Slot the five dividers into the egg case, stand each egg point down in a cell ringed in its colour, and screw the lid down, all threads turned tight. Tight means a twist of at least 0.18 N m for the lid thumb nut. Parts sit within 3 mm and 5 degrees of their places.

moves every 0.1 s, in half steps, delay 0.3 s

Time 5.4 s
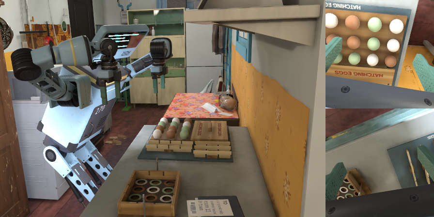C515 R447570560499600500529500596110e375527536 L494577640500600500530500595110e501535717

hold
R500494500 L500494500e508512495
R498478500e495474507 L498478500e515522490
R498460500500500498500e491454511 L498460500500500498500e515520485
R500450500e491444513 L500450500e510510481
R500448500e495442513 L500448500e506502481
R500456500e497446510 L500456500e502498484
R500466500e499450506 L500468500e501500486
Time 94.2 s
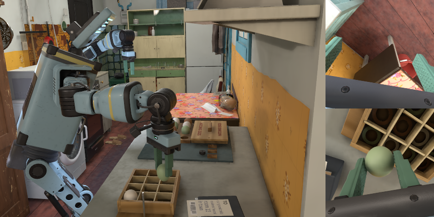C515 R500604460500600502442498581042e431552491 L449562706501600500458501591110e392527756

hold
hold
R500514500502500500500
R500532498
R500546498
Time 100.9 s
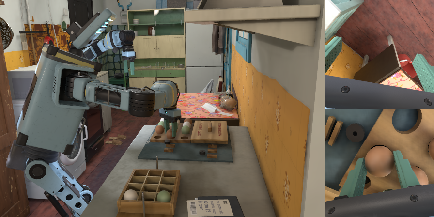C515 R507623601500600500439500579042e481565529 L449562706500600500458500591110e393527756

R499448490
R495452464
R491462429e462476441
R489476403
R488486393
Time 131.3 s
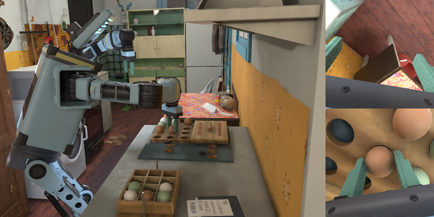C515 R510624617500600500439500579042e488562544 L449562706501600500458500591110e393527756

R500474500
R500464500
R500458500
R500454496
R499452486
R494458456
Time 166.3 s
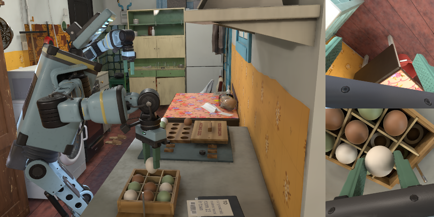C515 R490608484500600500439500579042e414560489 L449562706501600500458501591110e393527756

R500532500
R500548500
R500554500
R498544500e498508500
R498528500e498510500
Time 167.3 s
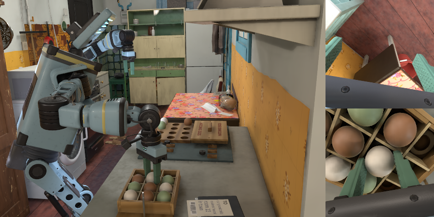C515 R490621484500600500439500579042e414561489 L449562706500600500458500591110e393527756

hold
hold
R500486500
R500468502
R504446516
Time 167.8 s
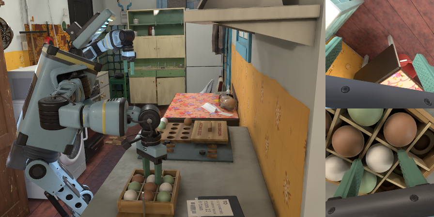C515 R490621485500600500439500579054e414561489 L449562706500600500458500591110e393527756

R507432533
R511448567e514496501
R515476593e522502502
R518494607e532500503
R517498611e539498504
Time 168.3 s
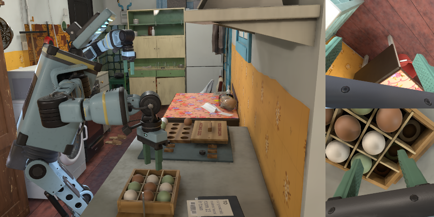C515 R491609490501600500439500580054e414560489 L449562706500600500458500591110e393527756

R515500611e543496506
R513502609e551496509
R513500609e557494513
R513500611e564492516
R511502611
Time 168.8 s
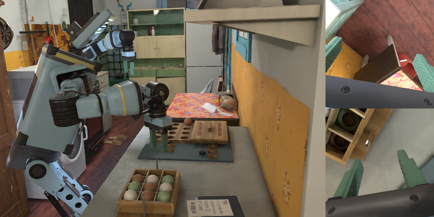C515 R495608519500600500439500579054e423559490 L449562706500600500458500591110e393527756

R511500609
R509500612
R507500612
R507500612
R505500610
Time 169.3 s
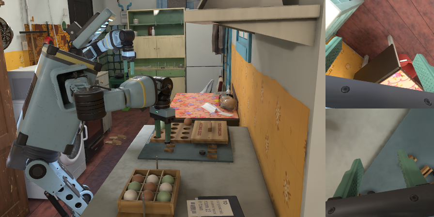C515 R499607549500600500439500579054e441557495 L449562706500600500458500591110e393527755

R505500610
R503500610e577488569
R503500612e574486575
R501500610e568490580
R499500611e562494584
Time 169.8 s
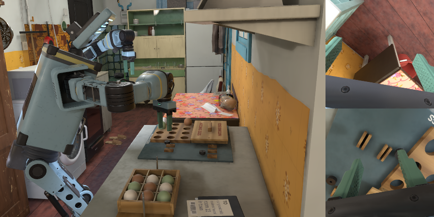C515 R500608579499600500439500579054e464554509 L449562706500600500458500591110e393527755

R499500611502500498500e557494593
R497500611e549492596
R495500611e544496602
R495498611e536496605
R494502609e528498604
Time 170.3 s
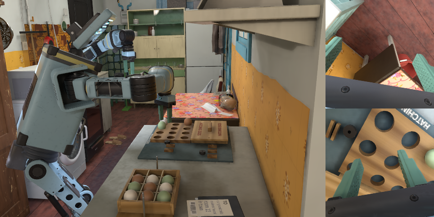C515 R501608609500600500440500580054e483552532 L449562706500600500458500591110e393527755

R495498611e520494605
R490504609e512498605
R492514599
R492526583
R495536549
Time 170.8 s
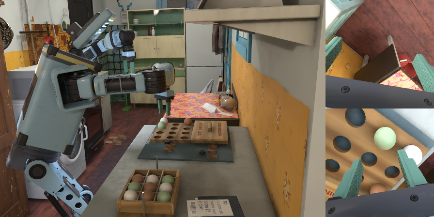C515 R500608639500600499440500580054e492550560 L449562706500600500458500591110e393527755

R500530518
R500518502
hold
hold
hold
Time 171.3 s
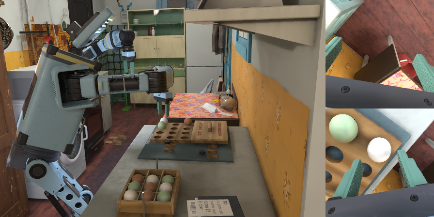C515 R499614654500600500440500580054e493554578 L449562706500600500458500591110e393527756

R500510498e504514498 Le502508500
R500522498e504520498
R500532498e502520500
R502528500e500512498
R500534498e498516504
R500526500
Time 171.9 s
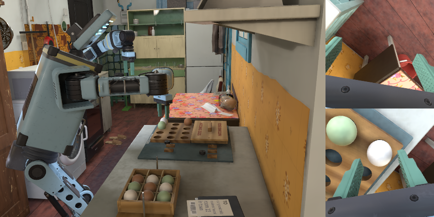C515 R498618653500600500439500580054e494557577 L449562706500600500458500591110e393528756

R500514502
hold
hold
R500500500500500500485
R500500498
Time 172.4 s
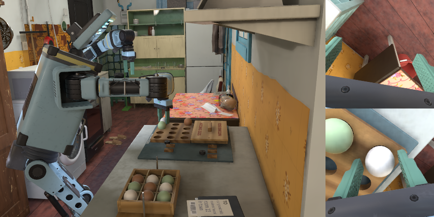C515 R498624654500600500439500580054e493560578 L449562706500600500458500591110e393527755

hold
hold
R500498500
R500486502500500500496
R500474502
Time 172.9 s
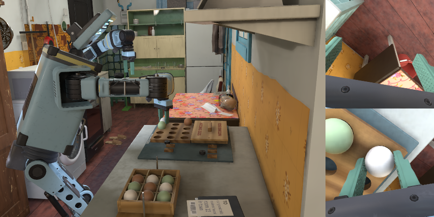C515 R499624653500600500439500580042e493560578 L449562706500600500458500591110e393527755

R500464500
R500458500
R500450500
R499444494
R505436471e501466472
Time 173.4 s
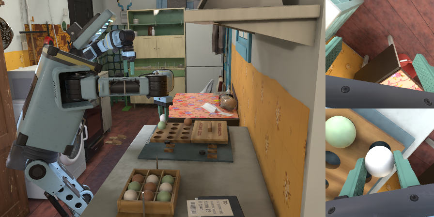C515 R499618654500600500439500580042e493558577 L449562706500600500458500591110e393527755

R511436447e501466446
R516460418e497478424
R520484400
R520498392
R516504392
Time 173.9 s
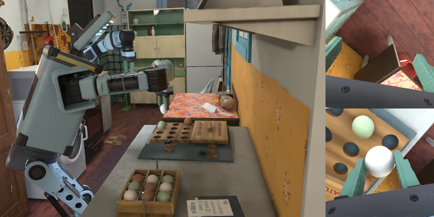C515 R500603646501600500439500579042e494550571 L449562706500600500458501591110e393528756

R514498394
R510498393
R506500391e458502402
R503500389e453500410
R502500391e447508413
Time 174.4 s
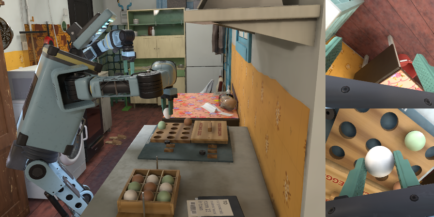C515 R504602616500600500439500579042e489551544 L449562706500600500458501591110e393527756

R500498392e439508413
R495500390e434508420
R493498390
R490500393
R485500391
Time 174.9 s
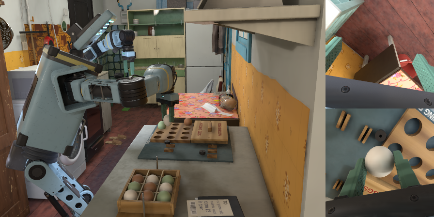C515 R504602587500600501439500579042e474553519 L449562706501600500458501591110e393528756

R483498391
R480500393498500502500
R476500394
R474500394e416518460
R472498396e415520468
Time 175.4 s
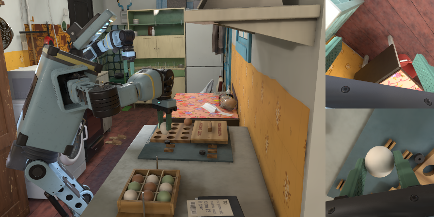C515 R500602557500600501439500579042e453556500 L449562706500600500458501591110e393527756

R470500396e415518474
R468500397e418516480
R464500397e420512486
R460500399e421492490
R458500402e423486493
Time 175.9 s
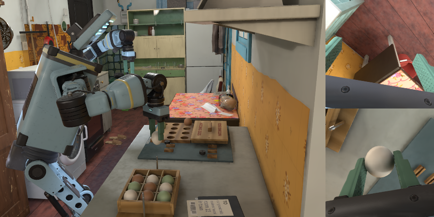C515 R492602529500600500439500579042e429560491 L449562706501600500458501591110e393527755

R461508409e436496498
R466520423e448504501
R479528452
R492528481
R500518496
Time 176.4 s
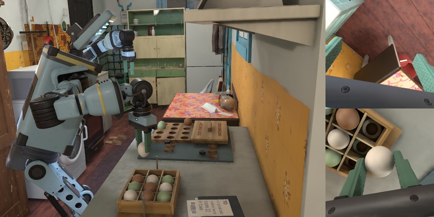C515 R481603503500600500439500579042e408560489 L449562706501600500458501591110e393528756

R500506500
hold
hold
R498508500
R498518502
R500534502
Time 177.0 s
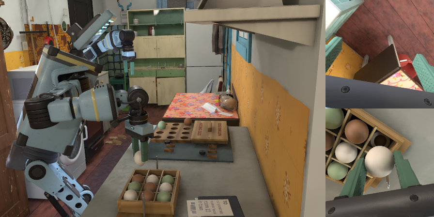C515 R479608499500600500439500579042e404560489 L449562706501600500458500591110e393528755

R500546500e498508500
R500544498e496510500
R500536498e496508500
R500526500
R500516500
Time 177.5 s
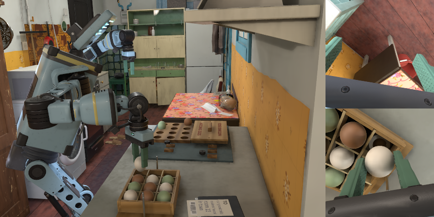C515 R479615499500600500439500579042e403561489 L449562706500600500458500591110e393527755

R500510500
R500502500500500500512
hold
hold
hold
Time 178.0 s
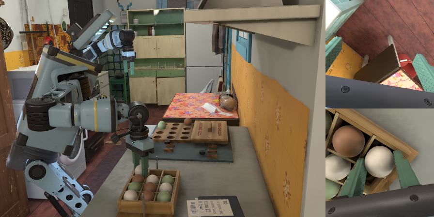C515 R479621499500600500439500579042e403562489 L449562706501600500458501591110e393527755

hold
hold
R500488500
R500470504
R506444516500502500500
R511432533e516498498
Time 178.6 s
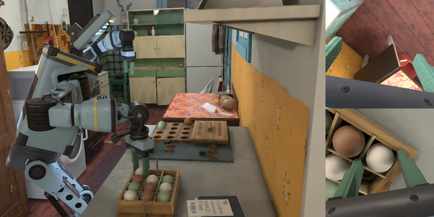C515 R479621499500600500439500579054e403562489 L449562706500600500458500591110e393527755

R522448564500502500500
R531474591500502500500
R536492603500502500500
R536500605500504500500
R536502605
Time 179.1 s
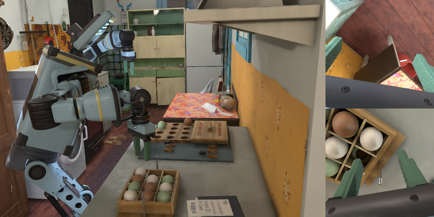C515 R482608507500600500440500580054e407561489 L449562706500600500458500591110e393528755

R536500605502502500500
R536500607502504500500
R536500607
R534500607500502500500
R534500605500504500500
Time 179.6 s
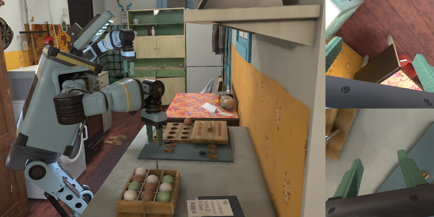C515 R492607534500600500442500582054e429558491 L449562706500600500458500591110e393528755

R534500605
R534502605502502498500e590492560
R534502607502502498500e585488568
R536498605502504498500
R534500605500504500500
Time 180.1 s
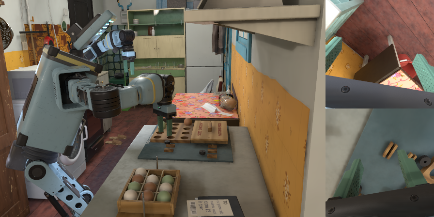C515 R501607563499600499445500584054e456557502 L449562706500600500458500591110e393528755

R534500605
R534502605502502500500
R534500605502504500500e555490595
R534500605
R534498605500502498500
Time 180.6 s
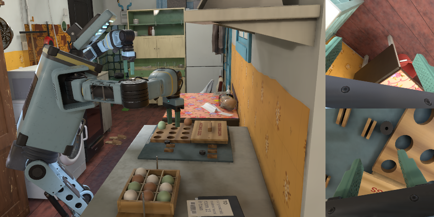C515 R511608592500600499447501585054e478555523 L449562706500600500458500591110e393527755

R534502603500504498500
R534502603
R534502603502502500500
R532502603502504500500
R529514594
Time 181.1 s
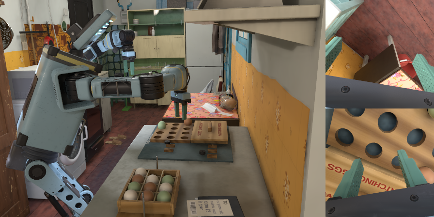C515 R521608620500600499450501587054e491553550 L449562706500600500458500591110e393527755

R526528578500502498500e497508591
R519534546
R510530517
R502520500
hold
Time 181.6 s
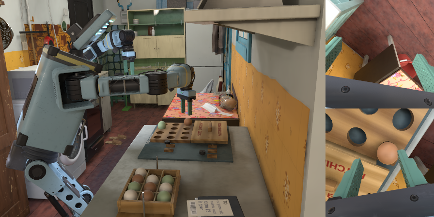C515 R530611646499600499453500588054e493555579 L449562706500600500458500591110e393527755

hold
R502500500
hold
R500502500
R500510502
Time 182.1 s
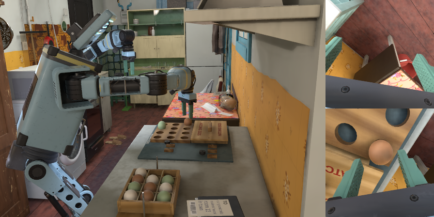C515 R531615648500600500453500588054e493557582 L449562706500600500458500591110e393527755

R502520502
R502528502
R500534502
R500532500
R500524500
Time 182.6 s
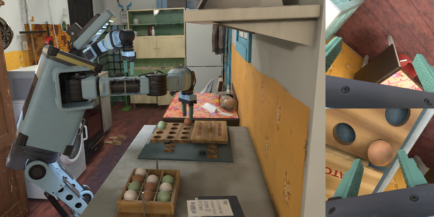C515 R531617649500600500453500588054e493558582 L449562706501600500458500591110e393527755

R500512500
hold
hold
R500500500500500500485
hold
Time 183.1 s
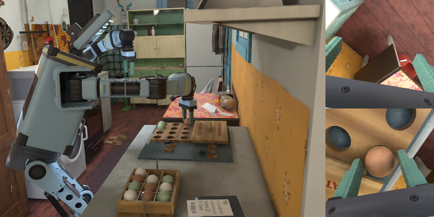C515 R531624649500600500453500588054e493562583 L449562706500600500458500591110e393527755

hold
hold
R500492500
R500480500500500500496
R500468500
R500460500
